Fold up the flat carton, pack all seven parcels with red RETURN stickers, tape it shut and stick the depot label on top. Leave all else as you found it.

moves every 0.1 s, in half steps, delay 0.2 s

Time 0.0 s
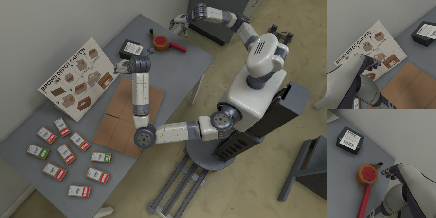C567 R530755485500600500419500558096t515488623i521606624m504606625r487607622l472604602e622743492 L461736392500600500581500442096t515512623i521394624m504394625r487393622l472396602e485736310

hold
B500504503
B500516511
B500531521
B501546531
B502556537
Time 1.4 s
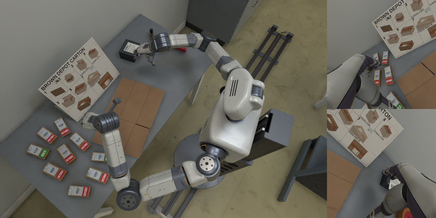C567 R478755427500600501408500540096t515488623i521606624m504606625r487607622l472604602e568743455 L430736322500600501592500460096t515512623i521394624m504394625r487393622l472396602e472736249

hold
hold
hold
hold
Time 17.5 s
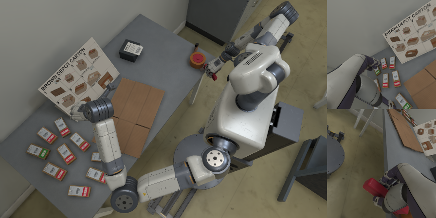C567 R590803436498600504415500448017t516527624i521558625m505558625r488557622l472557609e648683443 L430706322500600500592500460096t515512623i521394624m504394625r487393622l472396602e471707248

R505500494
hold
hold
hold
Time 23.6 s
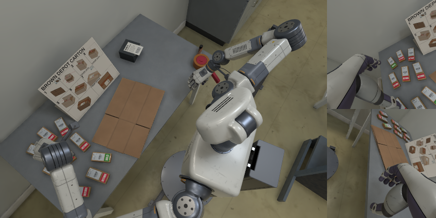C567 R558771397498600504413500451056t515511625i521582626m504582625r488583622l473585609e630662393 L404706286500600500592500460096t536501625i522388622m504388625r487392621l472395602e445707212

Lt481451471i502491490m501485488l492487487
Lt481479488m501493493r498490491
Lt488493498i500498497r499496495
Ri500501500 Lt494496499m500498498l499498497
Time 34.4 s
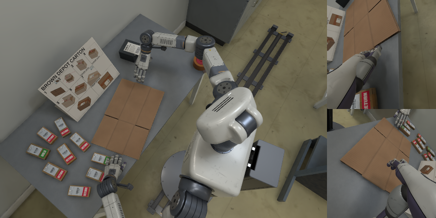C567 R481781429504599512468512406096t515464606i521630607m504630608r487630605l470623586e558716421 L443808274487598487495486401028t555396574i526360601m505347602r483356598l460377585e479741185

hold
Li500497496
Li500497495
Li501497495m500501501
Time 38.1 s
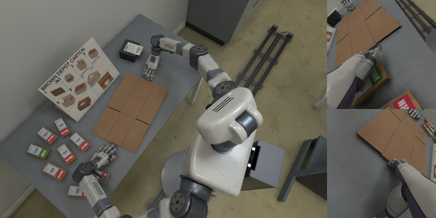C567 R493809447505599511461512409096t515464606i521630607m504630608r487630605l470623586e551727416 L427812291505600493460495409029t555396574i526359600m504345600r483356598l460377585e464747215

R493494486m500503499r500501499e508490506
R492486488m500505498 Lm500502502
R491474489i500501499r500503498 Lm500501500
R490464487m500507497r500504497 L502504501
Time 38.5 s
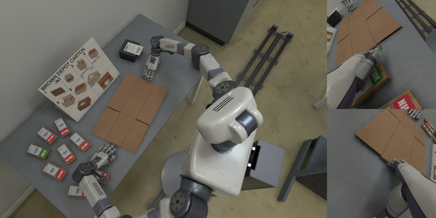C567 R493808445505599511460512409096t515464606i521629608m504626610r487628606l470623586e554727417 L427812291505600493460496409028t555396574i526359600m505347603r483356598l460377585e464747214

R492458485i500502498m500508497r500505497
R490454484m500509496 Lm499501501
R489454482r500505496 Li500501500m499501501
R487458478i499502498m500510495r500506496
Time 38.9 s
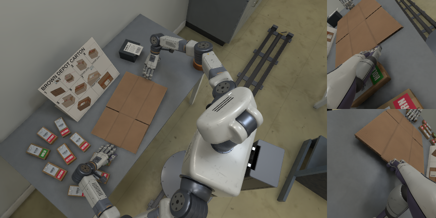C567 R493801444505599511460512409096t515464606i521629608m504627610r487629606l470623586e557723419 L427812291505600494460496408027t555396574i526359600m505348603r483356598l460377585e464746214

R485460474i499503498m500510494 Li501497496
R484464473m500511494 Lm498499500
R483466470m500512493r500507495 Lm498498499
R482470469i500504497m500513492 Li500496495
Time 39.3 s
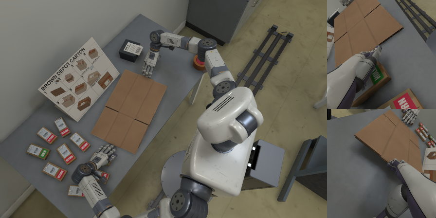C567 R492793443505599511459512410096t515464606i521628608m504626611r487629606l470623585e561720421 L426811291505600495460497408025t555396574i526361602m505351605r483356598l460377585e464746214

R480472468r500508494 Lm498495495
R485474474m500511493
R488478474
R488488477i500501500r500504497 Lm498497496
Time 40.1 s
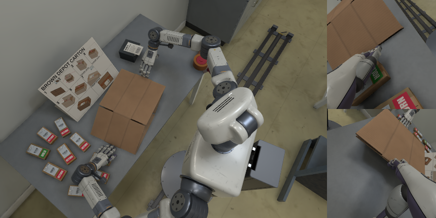C567 R489783437504599510459511409096t515464606i521631606m504631608r487632603l470624585e565716422 L426811290505600495460497408026t555396574i526359601m505350606r483356598l460377585e464746214

R490500487r500503499 Lm497492491
R486484480m501508495r500502499 Lm498492490
R481468470r500502499 Lm498493491
R479460466503498497500m500508495r500502499 Lm498493490
R477458462r499501500e498480506 Lm498492490
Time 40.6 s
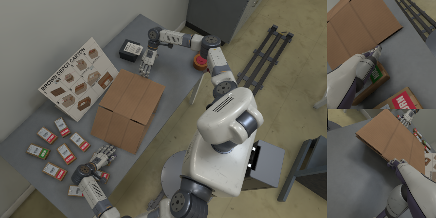C567 R489782436504599510459510409096t515464606i521630607m504631608r488632603l470624585e565716422 L426811290505600494460497408027t555396574i526359600m504349605r483356598l460377585e464746214

R475456455 Lm498492489
R472454447m499506497
R471456438500498497500m499505497r499498502 Lm498493489
R469462434498498499500m499504498r499497502 Lm498494491
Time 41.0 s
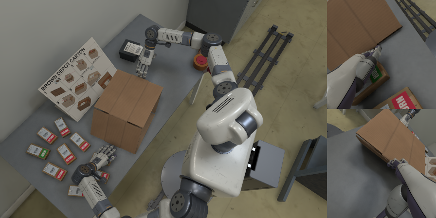C567 R485773429504599510459511409096t515464606i521630607m505633606r488634602l470624585e565713423 L427812290505600494460497408028t555396574i526359600m504347603r483356598l460377585e464747214

R467470430494500500500m500503498r499496503
R469480429492500503500m500501499r500498501 Lm500494491
R470492430485500505500m501500500 Lm501495493
R471506433478500510500m500500501 Li501497495m501496495
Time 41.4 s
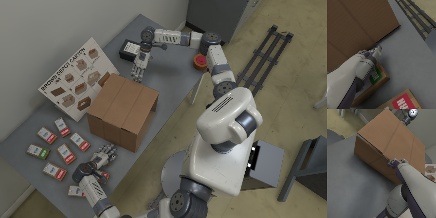C567 R479765417504600509460509409096t515464606i521630607m504635606r487632604l469624585e563712423 L427812291505600493460495409030t555396574i526359600m502344598r483355597l460377585e464747214

R469518434470500514500m500499501 Lm501498497r499500500
R471530436462500517500e493534489 Li501497495m501499498
R472542437455500519500m500499500 Li500500499
R472552437451500521500 Lm501499499
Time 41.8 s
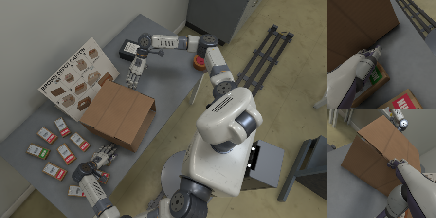C567 R473765403497600495460494409096t515464606i521630607m504633607r487631604l469624585e561716422 L427812291505600492460495409031t555396574i527358600m503342596r483355597l460377585e464747214

R472556437449500522500 Li500501500m501500500
R472556437452500522500 Li500497495m501500501
R472556437458500519500m500500501 Li500496494
R473550440466500515500 Li500495493m501500501
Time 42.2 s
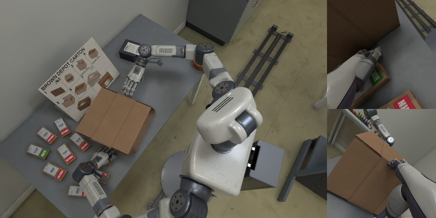C567 R467774389484592463463460416096t515464606i521630607m504631607r487631604l469624584e559727418 L427812291505600492460495409029t555396574i527360601m504344597r482355597l460377585e464747215

R477548444473500514500 Li500497495
R481542452482500509500e476538466 Li500501500m501501501
R484536463496500502500 Lm501502503r501500500
R487528476507500498500
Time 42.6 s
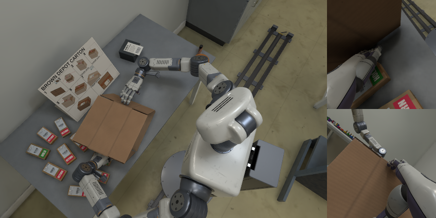C567 R461783376474576441469435430096t515464606i521630607m504631608r487631604l469624584e554741409 L427812291505600492460495409030t555396574i526358599m504344599r482355597l460377585e464747215

R493524484515500495500m500499500 Li501496495m501502503
R497520492518500491500 Li501495494
R498518496518500491500 Li501495493m501502503
R500516500516500493500m500497501 Li500497496m501503503
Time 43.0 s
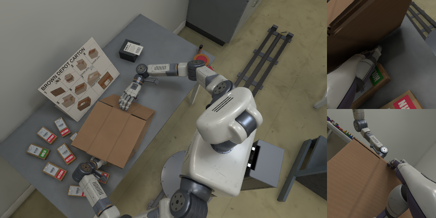C567 R459789370474577442469436430096t515464606i521630607m504632608r487631604l469624584e551743406 L427812291505600493460495409028t555396574i526360602m505345600r483355597l460377585e464747215

Rm500494503 Li500501500
Ri500496503m500492505 Lm501503503
Ri500495504m500491506 Li500501500m501502502
Ri499494504m500490507 Li500496495m501503503
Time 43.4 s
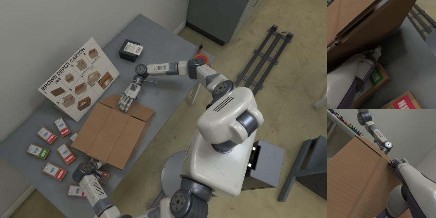C567 R459791371476582448467443425096t515464606i521633604m504636604r487631604l469624584e551742407 L427812291505600493460495408029t555396574i527359600m504345601r483355597l460377585e464747214

R500512497507500495500t500503503i499495504m500491506r500496504l501496504 Li500495494
R503506508512500492500t500510509i500496502m500494504r500488510l502489511 Li500495493m501504504
R509498523519500490500t501512509i500497502r500488510l502489511 Li500496495
R516488543527498486500t501510507m500495503r500485511l501488510 Li500500499
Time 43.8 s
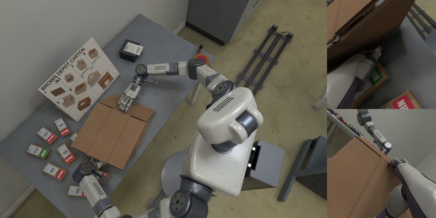C567 R459790371476582448467442425096t515464607i521632605m504635605r487630605l470623586e551742407 L427812291505600493460495408029t555396574i526359600m504345600r483355597l460377585e464747214

R522478561533498483500t500507504r500483511l500489508e513442540 Lm501504505
R527460573537498481500r500484509 Lm501504505
R531450581538500483500r500486505 Li501497496
R534450587537500481500t500502501r500488503 Li501496495
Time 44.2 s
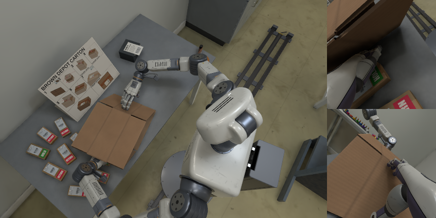C567 R462788378482590460465456417096t515477616i521629607m504631608r487617616l472607601e553735412 L427812291505600493460496409028t555396574i526360601m505346601r483355597l460377585e464747214

R534454592532504480500t500503502r500496501 Lm500504504
R531464584519514477500t500505503r500497500 L500498500500492497500
R524474568508526475500t500506504l500503498 L500488500499482492500
R514488546491538471500t500506504e506478508 L499474502501462483500
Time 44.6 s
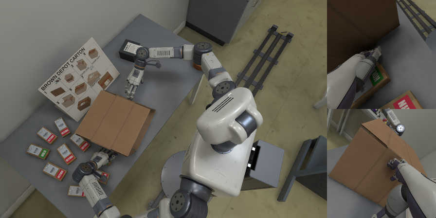C567 R468779396494598483460482410096t515481619i521629607m504630608r487602622l472602604e557723419 L427812291505600493460496409028t555396574i526360601m505346602r483355597l460377585e464747214

R502496528475550471500t500506503 L500460506505444473500m499500500
R497506513463558469500t500505502l500502499 L502454513507432464500m499497497
R493508505459560468500t500504501l500502499 L505452515508428457500
R493512499456558465500r500507498l500507495 L504452517509428452500
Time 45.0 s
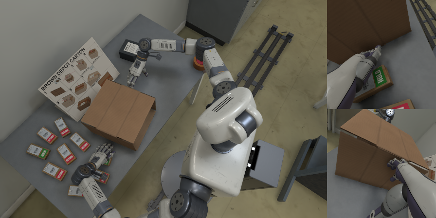C567 R472776406508597479437488423096t515487623i521629607m504630608r488601621l472605602e559718421 L428807292517599497482500402026t555396574i526359601m505350605r483355597l460377585e466747211

R490512497455558467500t500514503i500494504m500495503r500523490l500513489 L503456518510430451500m500499499e517502470
R492512494453558465500t501500500i500492507m500492507r500499501l500496503 L503460521511432447500
R491512492453556465500t500497500i500490509m500489510r500493503l500490507 L503462521513434445500
R492514491452554464500i500490508m500489509r500490505 L505464522515438445500
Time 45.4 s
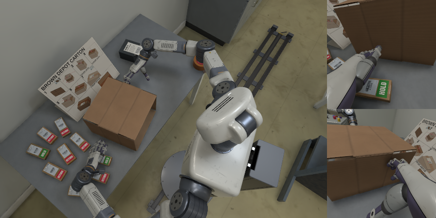C567 R471777405514584447410489458096t515494625i521628608m504629609r487610619l472611597e560722420 L429797296543589518531504405028t555396574i526359601m504347602r483355597l460377585e470748205

R492514485450554466500i500488508m500488508r500495501e521512497 L503466524517440443500
R493514481448554466500t500502501i500487508m500487508l500498501e525510498 L502468525518440439500
R491514479448552466500i500489506m500488505r500497500e531520492 L502472525519442437500
R493514481446552465500t500499500i500489504m500489503e537536484 L501474527520444436500
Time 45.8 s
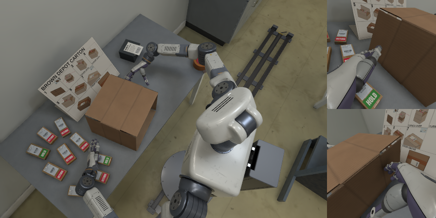C567 R469778402506558419400505497096t515491624i521615619m504616620r488604621l472602604e563725419 L431789302558565548568493427028t555396574i526359601m504346602r483355597l460377585e474750201

R494514482445550466500t500501500i500495502m500495501l500501499e544542479 L502478528522446434500
R498514487448548469500i500498501m500496500e545542478 L502482528523450436500
R501512493451544471500t500509502i500494501m500498500l500500501e544540477 L504486527523454439500
R503508500460536476500t501522503i500486502m500495500e537530479 L503492521520464452500
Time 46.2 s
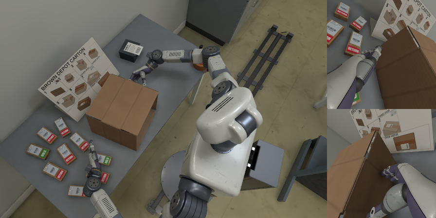C567 R467780398484527405408532524095t515492624i521602625m504602625r488601621l472600604e570731417 L431783308555532577583467454028t555396574i526359601m504346602r483355597l460377585e480752198

R503506503467526483500t502530502i500483502m500493500e527522484 L503496515513476466500
R502504501482516490500t501492498i500505499m500501500 L501500508507488482500
Rt499480496
R500500500498502499500t499473495 L499500502501498498500
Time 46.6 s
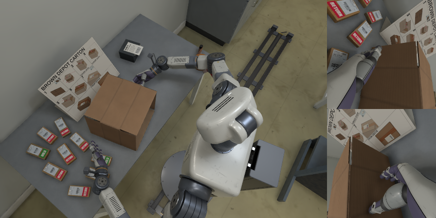C567 R466781398462504407423555533067t515511627i521590627m504597625r488601621l472599605e577737413 L431779313539504592577445469028t555396574i526359601m504346602r483355597l460377585e484755198

R500500500t499487497
Rt500499500
Lt501500500i500498497
Rt501504501 Lt514511507i499504504m500504504r500501501
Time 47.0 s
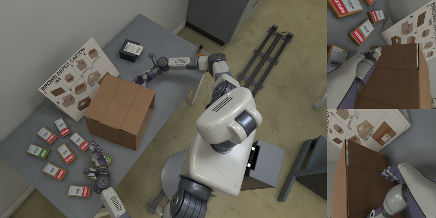C567 R466781398459501409426558534096t514489623i521600626m504600625r488601621l472599605e579737412 L430779313537501593576443470028t555396574i527359600m504346602r483355597l460377585e485756198

Rt501503501 Lt523538524i497516514m500516513r501508508l501502503
Rt501503501 Lt509568541i496522517m500529518r502515513l504507508
Lt471587544i496522514m500533517r504531520l508513513
Lt446578527i498518509m500527510r503523514l510514513
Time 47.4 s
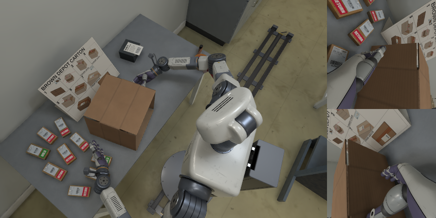C567 R466781398459501409426558534093t515492624i521600626m504600625r488601621l472599605e578737412 L430779313537501593576443470034t569408582i525367608m504352607r483357599l460377585e485756198

Lt453550509i499512506m500519505r502515508
Rt500501500 Lt471526498r501510504l503504503
Ll501503502
R498500499 Lt492499500i500505502m499506500r501510502l501504503
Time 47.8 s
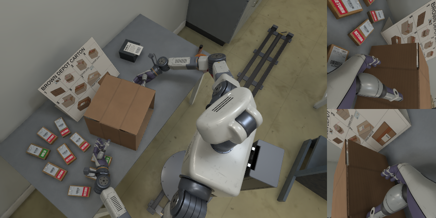C567 R466781398459501409426558534091t515494625i521600626m504600625r488601621l472599605e578737412 L430779313537501593576443470096t529501626i521391623m505389625r487385619l470392600e485756198

R495500496500498500500 L502502501i500504501r500507501l501504502
R489502491 L503504505500498500500t498496501m500505500r500505500
R482502484500496500500 L505508512t500493501m500501500
R478504479t500500499 L507508516500496500500t500499500i500499500m500501500r500501500l500497499
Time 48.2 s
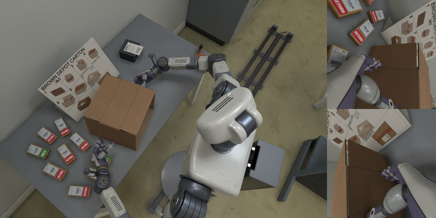C567 R466781397460501408425558534091t515494625i521600626m504600625r488601621l472599605e578737412 L431779313537501593576443470095t515508624i521398626m504397625r488397622l472399604e485756198

R477504478500496500500 L507508516i500500499l500500501
R478504479500496500500t500499500 L507508516500496500500t500503499i500501500
R477502481 L505508515500496500500
R482504484500498500500 L505506512500496500500
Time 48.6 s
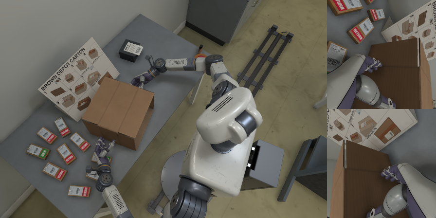C567 R462782394462501408425558532091t515494624i521600626m504600625r488601621l472599605e575739411 L432781316535501594577443472091t515505625i521399626m504399625r487399622l472398603e485757200

R486504488500498500500 L503504508
R491502492t500503501 L505504507l500498499
Rt500504501 L505504507498500499500
hold
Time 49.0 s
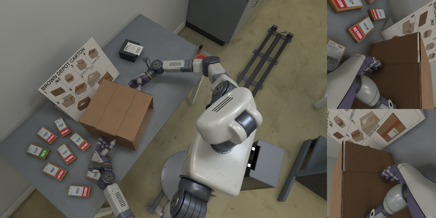C567 R459782391464501407424557530094t515490624i521600626m504600625r488601621l472599605e571741410 L432782318532501595578443474092t515507624i521400626m504399625r487399622l472402605e485757201

Rt500505501m499501500 Lt499499501
R498500490t500506501
Lt498499501
R498492490t501507502 L506492508
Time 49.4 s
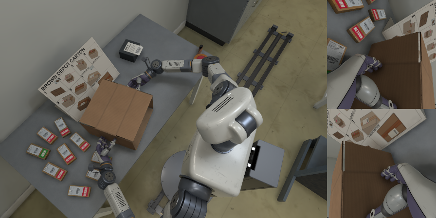C567 R458782391464501407424557530095t515490624i521600626m504600625r488601621l472599605e570741410 L432782318532502595578443475093t516508624i521400626m505400625r487399622l472400605e485757200

R499478492t501507502 L505478510t498499500
R508454499496502486500t501507502m500500501 L509454521498504487500m499500501
R525434508491506471500m500499501 L514430533491508471500e448466506
R541424517482510456500t502506501 L519420548481510455500t501499500
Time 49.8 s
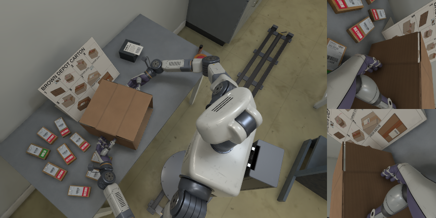C567 R458780391464501407424557530094t514492624i521600626m504602625r488601621l472599605e571740411 L432781318532502595578442475092t514507624i521400626m503400625r487399622l472400605e485757200

R550426522476514445500t503505501m500497501 L523422556474514444500m501501501
R556438527472514437500 L526438565472514437500t502499500
R559450527469516434500m501496501 L525450569469516434500
R560462528466516435500m501495501 L527464570466516435500
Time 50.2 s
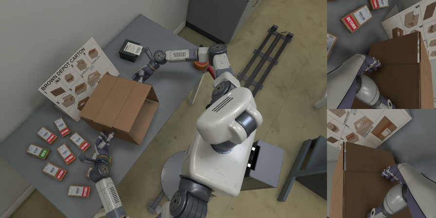C567 R465767396459501409443578527093t514494624i521600626m503603625r488601621l472599605e578724419 L435767324539502592558421478093t513507624i521400626m503400625r487399622l472400605e473750203

R559470527464516435500 L528468569465518436500t502498501
R559482527462514436500m500494501 L531480571462518436500
R559496527461514435500t501504501 L531492571461518438500
R558510528459514437500m500494500 L531508571460516439500t501499500m501501500
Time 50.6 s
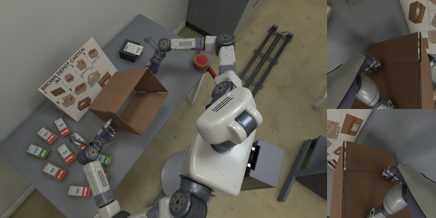C567 R477759404450502414485598511093t516494624i521600626m504603625r488601621l472599605e584711422 L439760336549502587516402494092t515507624i521400626m504399626r487399622l472400605e461745220

R556522527457514440500m500494500 L531522571458516441500
R551540523460514445500t500505501m500494500 L529540567460516445500
R544558519464512453500 L527556560465514455500
R528562511475508468500 L522558542476510469500
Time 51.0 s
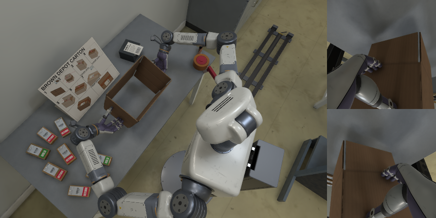C567 R489761411442502419527595483092t516493624i521600626m504600625r488601621l472599605e584710423 L443761348559503581476405521092t516507624i521400626m505399625r487399622l472400605e455739244

R511550499m500497501 L515546523t499499501m499502501
R498528493 L509526511
Rt500505501 L509510505500500500500
Rm501502501
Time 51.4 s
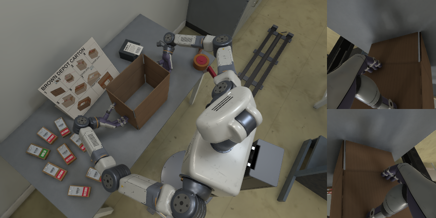C567 R496771415437502422545582465091t516493624i521600626m504598625r488601621l472599605e580715422 L446772355565502576457418538092t516507624i521400626m504400625r487399622l472400605e457735265

Rm501503501 Lt500496501m501497500
Rm501504501 Lm501496500
R495502493t501499500i500507498m501512500r500507500l500507496 L503500505t501495501m501496500
R502502501t501488495i500519491m501522494r500514495l500516489 L500500497
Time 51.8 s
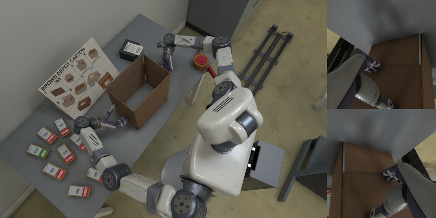C567 R496772415437502422546582465090t515493624i521600626m503596625r488601621l472599605e579716422 L447773355565503576458418539093t514509624i521400626m503402625r487399622l472400605e457735265

R509500511t501475485i500525484m501539478r500528483l498523481e500492503 L492498488t502495501
R516494524502498504500t500468474i500520486m500527481 L481496476503504503500t502495501
R518488531507494511500t497481485i500513489m500512489r500514489 L473488469509510508500t501500500m500501500
R512482529515484526500t500493494m500500499 L475482468517520517500t500502500
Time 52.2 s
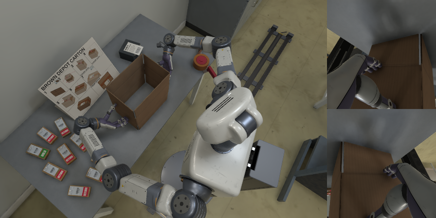C567 R497773416438502422546582465096t515481620i521617618m504619618r487616616l472613596e579715422 L446773354565502576457418539091t515505625i521400626m504399625r487399622l472400605e457735264

R500476524522476539500t502499499r500501499l499504495 L482476472526530525500
R487470521528470550500 L485472474534540534500t499502500
R479464516533466557500l499503496 L488468477538548538500
R476462513535462561500 L491466479540552539500e481466497
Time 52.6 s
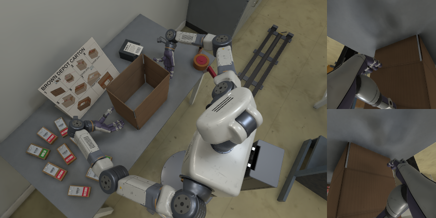C567 R499769421445500416535591477096t515463606i521630607m504631608r487630605l470622587e580714422 L442770348573502568471411534091t515506625i521400626m504400625r487399622l472400605e455733263

R476458513536460562500 L493462481542556541500
R474458512536462562500 L493462481541556538500
R472454511538462564500 L493462481541558538500
R472454511537460561500 L493462481540560537500
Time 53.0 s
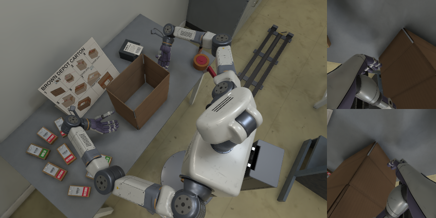C567 R496762424468502405498600503096t515463606i521630607m504631608r487631604l470623586e578713423 L441763342591509540504401512092t515507625i521400626m504400625r487399622l472400605e451727262

R474452509537460561500 L494464482538560535500e485468493
R472452505536460562500 L494462482540562534500e481460489
R473450501536460562500 L494464482539562531500e483464486
R475450495535460561500e497488503 L496464483539562531500
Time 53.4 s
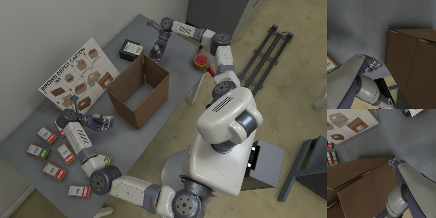C567 R491753426490519402453586521096t515463606i521630607m504631608r487631604l470623586e577712423 L440756337596527506527406478092t515507625i521400626m504400625r487399622l472400605e449721261

R475448492536460562500 L496466483538564530500
R479450487535460561500 L496466483538564530500
R483452483535458561500 L496468483538566527500
R487458478536458560500 L496468483538564527500
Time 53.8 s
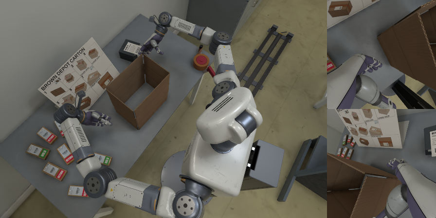C567 R487744426504541409417552520096t515463606i521630607m504631608r487631604l470623586e576710424 L438750333584549477529423443092t515507625i521400626m504400625r487399622l472400605e446715258

R492460475536458560500 L497468485538566527500
R496462473534458558500 L499470483538566527500
R499464470536456560500 L497472482538566527500
R503470469537456558500 L497474482537564524500
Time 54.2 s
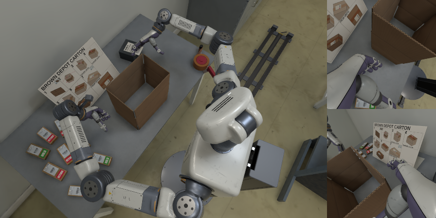C567 R484736422506565424401511501096t515463606i521630607m504631608r487631604l470623586e578710424 L436745329558571460509446416092t515507625i521400626m504400625r487399622l472400605e444712255

R506472468537456558500 L496474480536566526500e493492465
R510474467537456558500e524488500 L497474479538566527500
R511480465536458557500 L498474477535564527500
R510486464535460554500 L501480480533560526500
